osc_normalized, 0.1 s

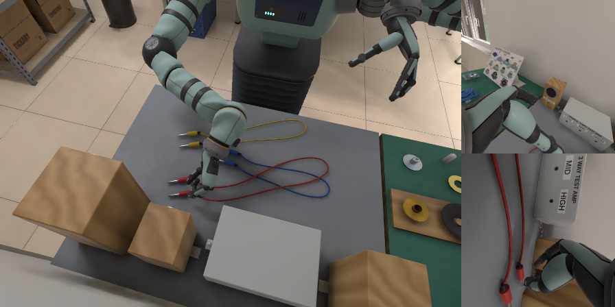R 674 -142 38, 28 -66 -69, 92 39 0, 13, tips 13 21 105, 13 57 105, 5 37 63. L 471 194 302, 60 -50 -62, -57 -81 11, 81, tips 13 10 103, 18 -89 104, 3 -89 105. Base. Camera 897 -2 635, -50 -9 -86, -23 97 3

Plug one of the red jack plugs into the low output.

[0.003, -0.011, -0.057, -0.001, 0.001, 0.014, 0.69, 0.000, 0.000, 0.000, 0.000, 0.000, 0.000, 0.000, 0.000, 0.000, 0.000, 0.000, 0.000, 0.000, 0.000, 0.000, -1.00, 0.000, 0.000, 0.000, 0.000, 0.000, 0.000, 0.000, 0.000, 0.000, 0.000, 0.000, 0.000]
